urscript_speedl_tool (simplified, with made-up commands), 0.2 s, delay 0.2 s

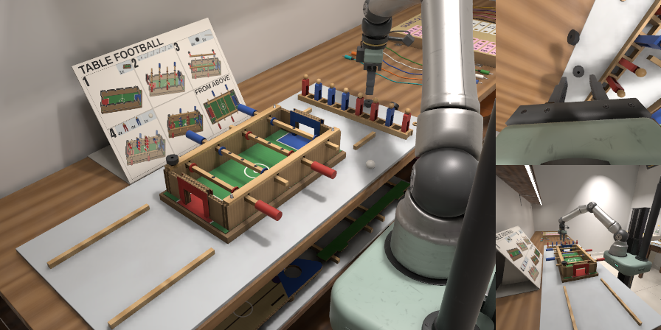R 319 643 1306, 0 100 0, -21 0 -98, 43. Base. Camera 715, -2 57 82, 100 4 0

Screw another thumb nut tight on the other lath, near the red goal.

speedl(in_tool([0.006, 0.000, 0.093, 0.00, 0.00, 0.00]), a=5)
rq_move(155)
set_base([0.000, 0.000, 0.00])
